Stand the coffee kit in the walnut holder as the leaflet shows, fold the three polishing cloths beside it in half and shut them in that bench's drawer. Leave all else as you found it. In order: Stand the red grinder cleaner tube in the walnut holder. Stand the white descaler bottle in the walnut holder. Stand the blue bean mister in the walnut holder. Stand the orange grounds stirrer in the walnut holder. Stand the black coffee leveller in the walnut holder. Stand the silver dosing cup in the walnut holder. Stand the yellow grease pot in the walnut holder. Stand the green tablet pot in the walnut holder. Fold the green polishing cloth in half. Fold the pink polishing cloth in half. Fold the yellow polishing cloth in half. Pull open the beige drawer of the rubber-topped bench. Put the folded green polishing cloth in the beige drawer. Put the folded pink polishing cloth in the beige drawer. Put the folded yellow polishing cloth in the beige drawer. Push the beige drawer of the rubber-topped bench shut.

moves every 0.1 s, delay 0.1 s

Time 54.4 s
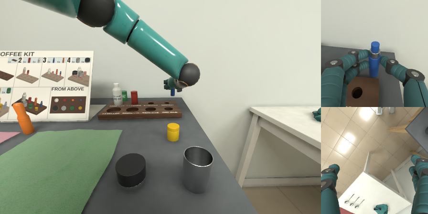C521 R586466243500600501430500572126t500425646i512574647m488574647e603443178 L515532407488534593599500512017t500518645i512483646m488484647e462470335 E546521

L486507485500495500500
L492512492500497500500e502503500
L497513496
L500509499500499500500
L500505500
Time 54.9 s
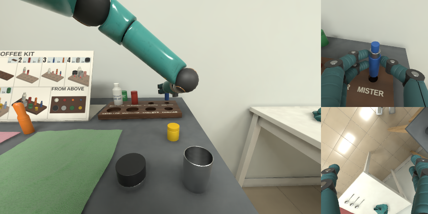C521 R586466243500600501430500572126t500425646i512574647m488574647e603443178 L509536399481534592598500520017t500518645i512483646m488484647e461470335 E546521

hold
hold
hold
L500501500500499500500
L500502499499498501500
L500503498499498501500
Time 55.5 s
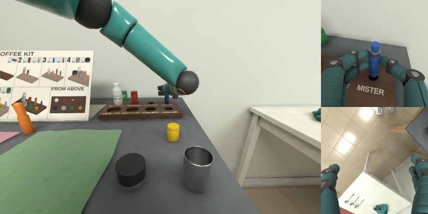C521 R586466243501600501430500572126t500425646i512574647m488574647e603443178 L509537399480534592598500521017t500518645i512483646m488484647e462471335 E546521

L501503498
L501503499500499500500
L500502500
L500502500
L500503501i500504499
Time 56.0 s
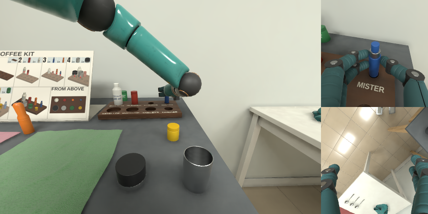C521 R586466243501600501430500572126t500425646i512574647m488574647e603443178 L509539399478535591597501524016t500517645i512484646m488484647e463473335 E546521

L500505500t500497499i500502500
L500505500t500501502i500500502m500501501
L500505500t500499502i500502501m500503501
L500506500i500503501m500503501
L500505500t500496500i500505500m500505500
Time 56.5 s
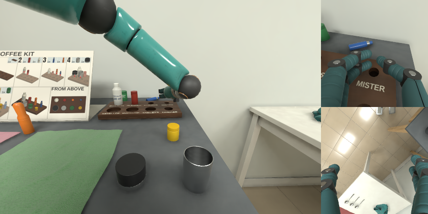C521 R586466243501600501430500572126t500425646i512574647m488574647e603443178 L509541399478535591597501524007t500512645i512487646m488488647e464474335 E546521

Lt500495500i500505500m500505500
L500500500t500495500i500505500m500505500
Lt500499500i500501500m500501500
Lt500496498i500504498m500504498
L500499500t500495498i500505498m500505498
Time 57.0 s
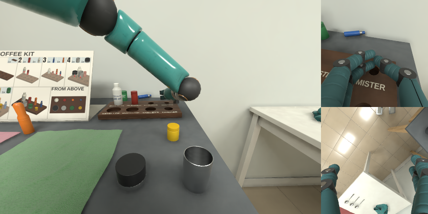C521 R586466243501600501430500572126t500425646i512574647m488574647e603443178 L509542399478535591597501523000t500507645i512493647m488494647e464475335 E546521

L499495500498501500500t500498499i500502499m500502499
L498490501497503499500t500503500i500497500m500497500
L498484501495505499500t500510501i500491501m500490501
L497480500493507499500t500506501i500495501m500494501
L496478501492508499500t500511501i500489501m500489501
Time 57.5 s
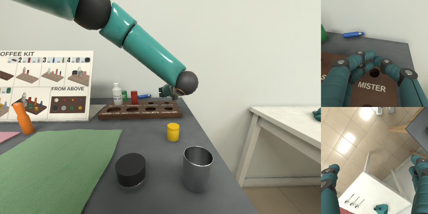C521 R586466243501600501430500572126t500425646i512574647m488574647e603443178 L508538399482539590598501519000t500509645i512492646m488493646e460470336 E546521

L494481502490509500500t500504500i500496500m500496500
L492486503489511500500t500507500i500492500m500492500
L491490505489512500500t500503500i500497500m500497500
L490494506489512501500t500505500i500494500m500494500
L490494506488513502500
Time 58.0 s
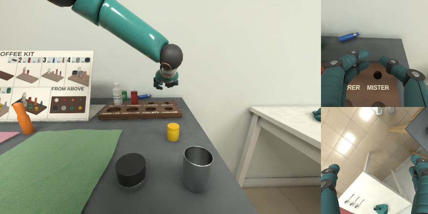C521 R586466243500600501430500572126t500425646i512574647m488574647e603443178 L505530400498555584600502501020t500519646i512482647m488482647e444459336 E546521

L490494505488513502500t500504500i500496500m500496500
L490494505489513502500t500503500i500497500m500497500
L491494505489513503500t500503500i500497500m500497500
L490494506489513504500t500503500i500496500m500497500
L491494506489513505500i500497500
